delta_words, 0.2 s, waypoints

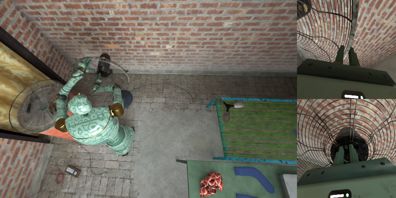R -654 1304 914, 4 -4 100, 75 -66 -5, 18. L -632 1010 891, 38 -1 92, -3 -100 1, 16. Base. Camera 2359, -4 91 40, 100 4 0

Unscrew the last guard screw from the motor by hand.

R away 1 tipaway 1 ccw 1 tipleft 28 open 6 L left 1 up 2 tipaway 1 close 16 B500500500
